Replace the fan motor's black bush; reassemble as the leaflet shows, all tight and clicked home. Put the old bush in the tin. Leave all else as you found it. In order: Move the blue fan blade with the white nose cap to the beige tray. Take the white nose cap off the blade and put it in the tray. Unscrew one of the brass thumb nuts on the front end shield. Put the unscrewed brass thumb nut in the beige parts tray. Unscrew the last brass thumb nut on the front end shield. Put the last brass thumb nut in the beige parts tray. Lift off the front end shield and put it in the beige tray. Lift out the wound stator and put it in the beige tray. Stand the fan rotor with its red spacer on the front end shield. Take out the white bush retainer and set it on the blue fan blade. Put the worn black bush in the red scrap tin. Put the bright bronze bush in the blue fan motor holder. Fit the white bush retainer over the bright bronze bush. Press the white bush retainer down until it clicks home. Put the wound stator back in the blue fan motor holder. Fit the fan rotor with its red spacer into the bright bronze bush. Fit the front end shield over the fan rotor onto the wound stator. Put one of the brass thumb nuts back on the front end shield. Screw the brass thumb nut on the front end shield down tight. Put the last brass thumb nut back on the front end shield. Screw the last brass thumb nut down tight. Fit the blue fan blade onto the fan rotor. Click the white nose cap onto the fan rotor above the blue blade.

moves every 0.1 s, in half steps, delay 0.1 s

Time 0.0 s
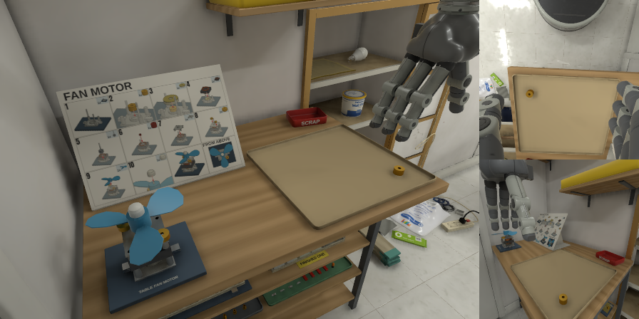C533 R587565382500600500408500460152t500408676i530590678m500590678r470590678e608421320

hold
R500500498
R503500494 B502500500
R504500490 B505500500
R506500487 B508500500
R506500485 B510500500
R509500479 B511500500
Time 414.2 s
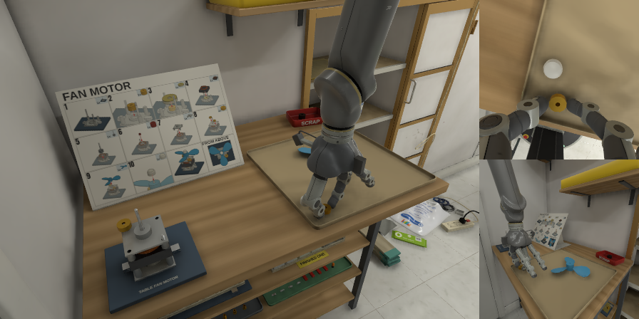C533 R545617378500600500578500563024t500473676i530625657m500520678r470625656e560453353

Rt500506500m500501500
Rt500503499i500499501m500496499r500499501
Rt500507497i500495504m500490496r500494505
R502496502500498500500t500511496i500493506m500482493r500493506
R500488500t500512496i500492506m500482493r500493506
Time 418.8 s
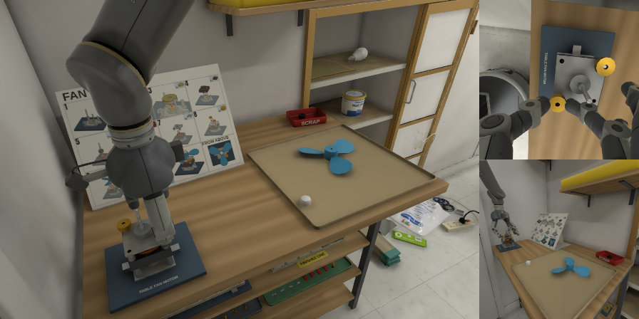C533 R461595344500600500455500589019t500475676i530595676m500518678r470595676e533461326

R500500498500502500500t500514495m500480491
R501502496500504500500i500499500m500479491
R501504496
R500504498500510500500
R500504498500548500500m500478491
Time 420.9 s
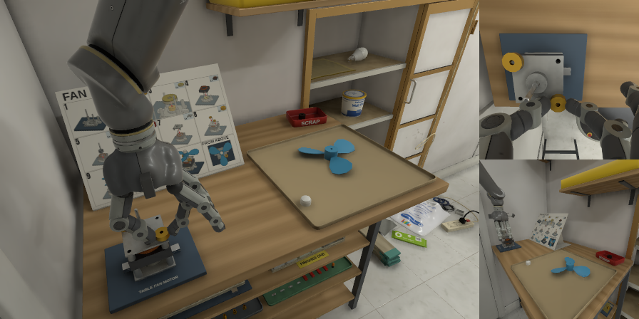C533 R461596344500600500593500538019t500476675i530594676m500519678r470595676e527461310

R498498502500412500500t500497500m500502500
R498500502500396500500t500496500m500502500
R498500500500394500500
R500498500500394500500
R500498500500392500500t500501500e517500543
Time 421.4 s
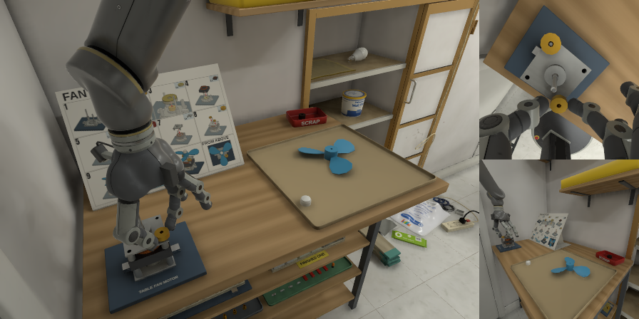C533 R461596344500600500541500591026t500473675i530594676m500522678r470595676e529461317

R500500500498394500500t500502500
R502500500498402500500
R502500500500440500500i500502499m500501500r500502499
R500500500500480500500i500514493m500502500r500513493
R500500500r500514493
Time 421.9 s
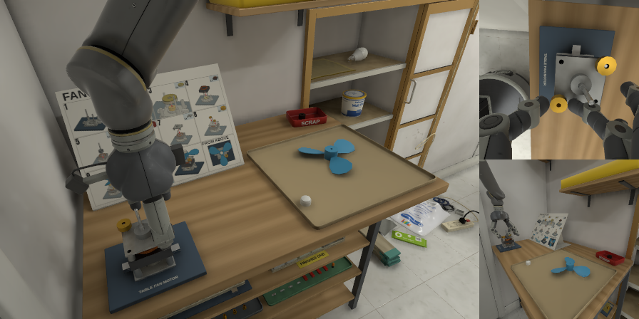C533 R461596344500600500455500589026t500474675i530595676m500523678r470596676e533461326

Rt500499501i500517490r500516490
Rt500503501i500521485m500495500r500520486
Rt500504501
R500500498500502500500t500505500i500511491
Rt500504499i500502498m500495498r500503498
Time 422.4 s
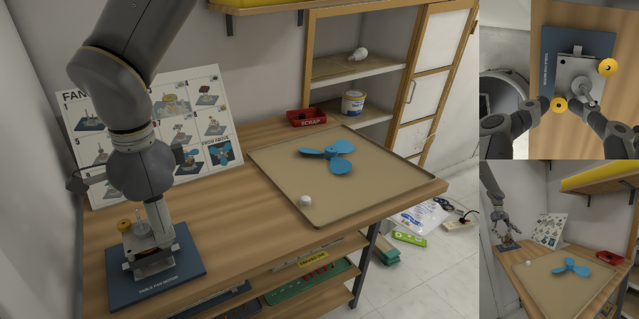C533 R461596344500600500455500589023t500475677i530623658m500522679r470623659e533461326

R500500500500510500500t500508496i500497502m500487494r500497502
R500500500500548500500t500513495i500493506m500479491r500493506
R500500500500586500500i500492506m500479491r500492506
R500498500500602500500t500513495i500492506r500492506
R500498500500606500500i500492506m500479492r500492506
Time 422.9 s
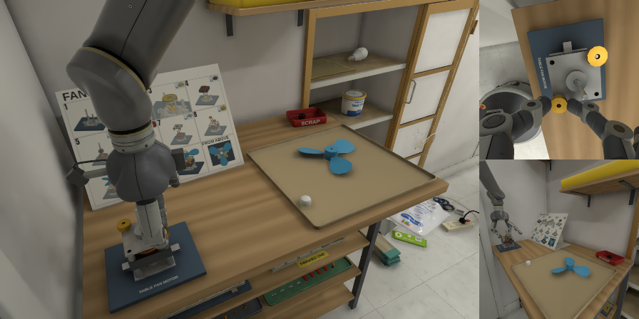C533 R461596344500600500499500600020t500477676i530617663m500520677r470617663e531461321

R500498500500606500500i500492505r500492505
R500498500502606500500i500492505r500492505
R500498500502606500500i500492505r500492505
R498498500500598500500i500492505r500492505
R498498500500560500500i500492505r500492505
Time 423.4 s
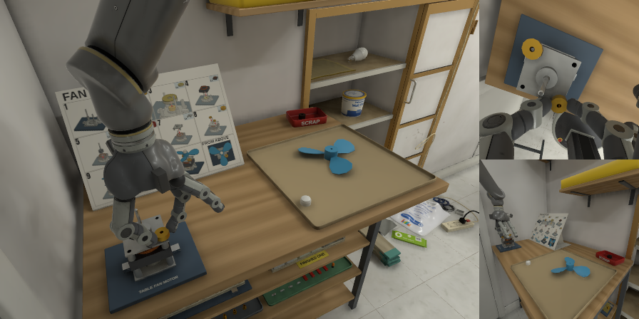C533 R461596344500600500585500553020t500477675i530606671m500520678r470606671e527461311

Ri500491504r500493504
hold
hold
Rt500506498i500501500m500489496r500500499
R500498500500488502500t500500501i500504499m500499500r500502499
